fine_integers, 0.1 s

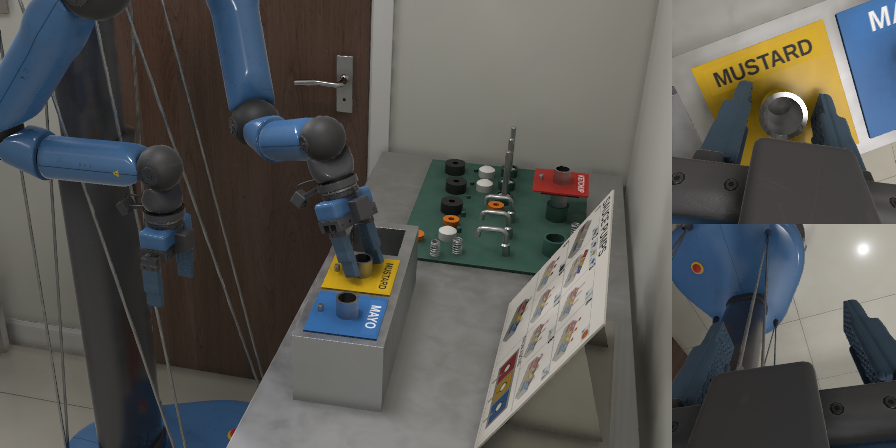R 162 -215 92, 0 0 -100, 0 -100 0, 94. L 484 -120 150, 39 -16 -91, -37 -93 0, 51. Base. Camera 892 -1373 925, -30 83 -47, 94 35 1
16226,-21482,9177,31393,-78,9,9400,48431,-11991,14974,29343,-5653,6466,5149,0,0,0

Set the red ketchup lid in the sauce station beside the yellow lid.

16222,-21467,9191,31391,-79,11,9400,48438,-12000,15248,29356,-5663,6483,5149,1,2,-2
